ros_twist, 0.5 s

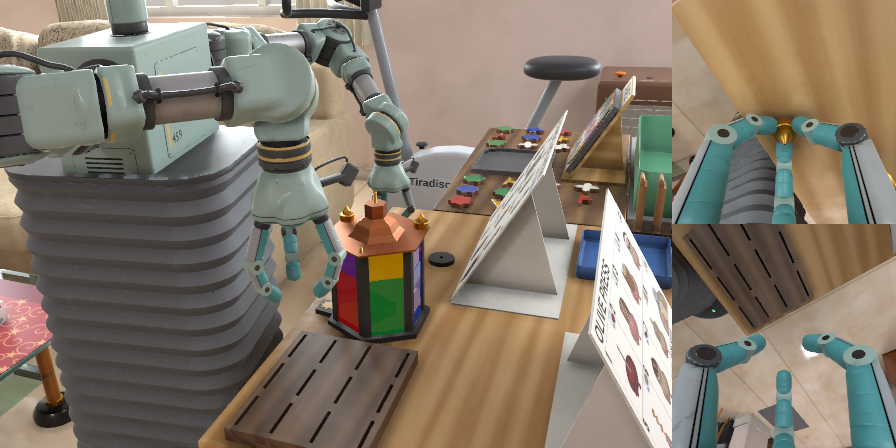R 416 -380 1020, 0 0 -100, 39 -92 0, 44, tips 0 -30 147, 26 15 147, -26 15 147. L 393 363 773, 1 0 -100, 100 -4 1, 18, tips 0 18 145, 14 -8 145, -15 -8 145. Base. Camera 664 -1075 1412, -25 88 -40, 97 24 -6

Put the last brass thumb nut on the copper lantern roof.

right_twist: {linear: {x: 0.000, y: 0.001, z: 0.000}, angular: {x: 0.00, y: 0.00, z: 0.00}}
right_gripper: {position: 0.045}
right_thumb: {thumb_x: 0.000, thumb_y: 0.000, thumb_z: 0.000}
right_index: {index_x: 0.000, index_y: 0.000, index_z: 0.000}
right_middle: {middle_x: 0.000, middle_y: 0.000, middle_z: 0.000}
left_twist: {linear: {x: 0.012, y: -0.117, z: 0.125}, angular: {x: 0.00, y: 0.01, z: 0.50}}
left_gripper: {position: 0.004}
left_thumb: {thumb_x: 0.000, thumb_y: 0.000, thumb_z: 0.000}
left_index: {index_x: 0.000, index_y: 0.000, index_z: 0.000}
left_middle: {middle_x: 0.000, middle_y: 0.000, middle_z: 0.000}
cmd_vel: {linear: {x: 0.000, y: 0.000}, angular: {z: 0.000}}
